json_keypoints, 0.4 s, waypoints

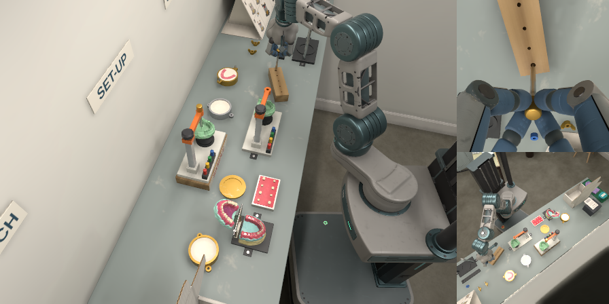R 362 -532 135, -2 -26 -96, 64 -74 19, 12, tips 0 -15 156, 15 0 156, 0 16 157, -15 0 156. Base. Camera 539 509 947, 1 -58 -82, -100 -1 0
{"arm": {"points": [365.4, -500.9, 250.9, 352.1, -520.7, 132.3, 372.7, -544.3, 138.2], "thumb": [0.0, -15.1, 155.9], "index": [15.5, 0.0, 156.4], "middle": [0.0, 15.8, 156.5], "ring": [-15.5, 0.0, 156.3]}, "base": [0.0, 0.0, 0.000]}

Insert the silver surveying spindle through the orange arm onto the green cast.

{"arm": {"points": [357.2, -476.4, 301.2, 359.6, -509.4, 185.5, 373.0, -523.1, 191.4], "thumb": [0.0, 0.7, 146.0], "index": [-10.1, 0.0, 139.3], "middle": [0.0, -10.6, 139.5], "ring": [10.0, 0.0, 140.0]}, "base": [0.3, 0.0, -0.001]}
